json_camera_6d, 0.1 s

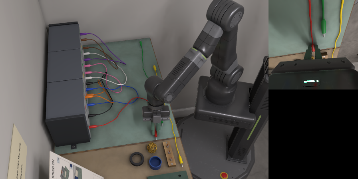R 93 183 1299, 3 87 50, 100 -4 2, 10. Base. Camera 1130, -1 -64 -77
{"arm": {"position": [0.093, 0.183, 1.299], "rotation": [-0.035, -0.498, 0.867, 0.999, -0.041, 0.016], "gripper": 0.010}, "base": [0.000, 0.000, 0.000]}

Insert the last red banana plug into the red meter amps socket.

{"arm": {"position": [0.089, 0.152, 1.277], "rotation": [0.027, -0.499, 0.866, 1.000, 0.015, -0.023], "gripper": 0.000}, "base": [0.000, 0.000, 0.000]}
